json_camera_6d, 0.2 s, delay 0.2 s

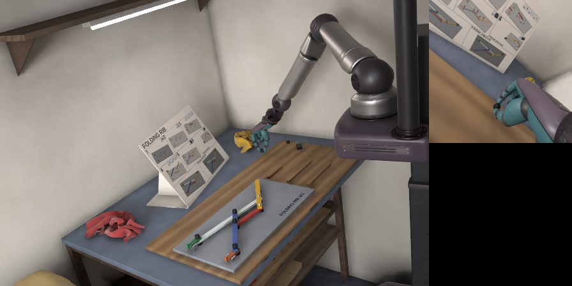R 201 23 2026, 18 91 38, -82 -8 57, 3, tips 15 34 124, 16 61 125, 7 44 70, -10 41 62, -22 39 56. Base. Camera 1661, -18 -91 -38
{"arm": {"position": [0.201, 0.023, 2.026], "rotation": [-0.544, 0.417, -0.728, -0.819, -0.079, 0.568], "gripper": 0.003, "thumb": [0.015, 0.034, 0.124], "index": [0.016, 0.061, 0.125], "middle": [0.007, 0.044, 0.070], "ring": [-0.010, 0.041, 0.062], "little": [-0.022, 0.039, 0.056]}, "base": [0.000, 0.000, 0.000]}

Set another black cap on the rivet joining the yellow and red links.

{"arm": {"position": [0.184, 0.049, 1.914], "rotation": [-0.457, 0.420, -0.784, -0.870, -0.028, 0.492], "gripper": 0.000, "thumb": [0.015, 0.037, 0.124], "index": [0.016, 0.058, 0.124], "middle": [0.007, 0.043, 0.070], "ring": [-0.010, 0.041, 0.062], "little": [-0.021, 0.039, 0.056]}, "base": [0.000, 0.000, 0.000]}
